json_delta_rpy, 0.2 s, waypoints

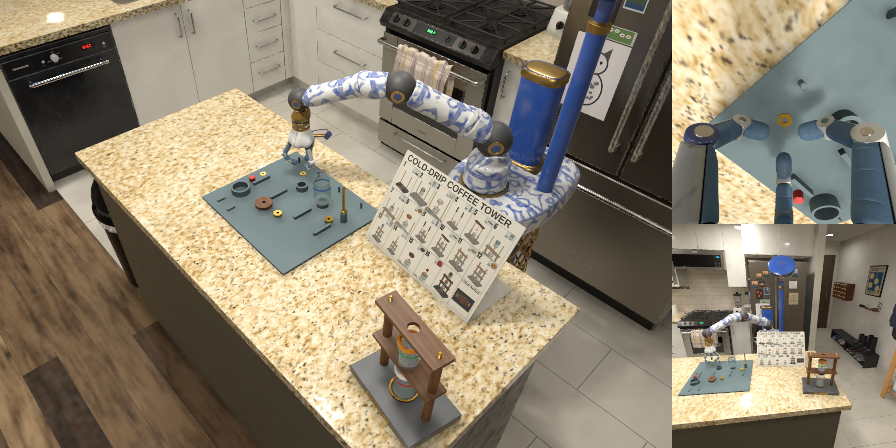R 420 -498 52, 1 0 -100, 94 34 1, 35, tips 0 -26 133, 22 13 132, -22 13 132. Base. Camera 1348 687 1163, -49 -54 -68, -74 68 0

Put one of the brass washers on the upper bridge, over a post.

{"arm": {"position": {"x": 0.6, "y": 0.7, "z": -14.3}, "rotation": {"roll": 0.4, "pitch": 0.4, "yaw": 5.5}, "thumb": {"thumb_x": 0.0, "thumb_y": 0.2, "thumb_z": -0.1}, "index": {"index_x": 0.2, "index_y": 0.0, "index_z": 0.1}, "middle": {"middle_x": 0.5, "middle_y": 0.1, "middle_z": -0.1}}}
